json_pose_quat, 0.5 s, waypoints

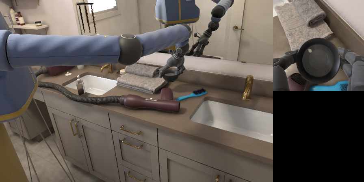R 953 249 140, -9 57 -81, 99 16 0, 103, tips 0 -64 176, 15 61 178, -15 61 178. Camera 532 -1029 709, 13 88 -45, 98 -19 -9
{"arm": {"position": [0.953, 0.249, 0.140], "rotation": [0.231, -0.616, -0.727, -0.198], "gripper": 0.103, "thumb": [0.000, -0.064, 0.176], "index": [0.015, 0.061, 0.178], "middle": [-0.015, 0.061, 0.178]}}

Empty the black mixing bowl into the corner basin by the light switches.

{"arm": {"position": [0.954, 0.250, 0.151], "rotation": [0.233, -0.615, -0.727, -0.197], "gripper": 0.088, "thumb": [0.000, -0.049, 0.177], "index": [0.015, 0.047, 0.177], "middle": [-0.015, 0.047, 0.177]}}
